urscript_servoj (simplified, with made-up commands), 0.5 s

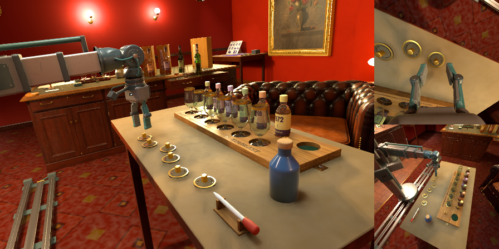R joints 49 92 77 73 0 -92 -21, 450 -462 61, 1 0 -100, 48 88 0, 44. Torso joints 575. Base. Camera -310 -791 309, 93 21 -31, 19 -98 -9
servoj([0.8596, 1.6094, 0.077, 0.073, 0.0065, -1.6040, -0.3615])
rq_move(137)
set_torso([0.575])
set_base([0.000, 0.000, 0.0000])

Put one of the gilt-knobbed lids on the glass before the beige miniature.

servoj([0.8583, 1.5723, 0.078, 0.074, -0.0034, -1.5732, -0.3605])
set_base([0.000, 0.000, -0.0001])
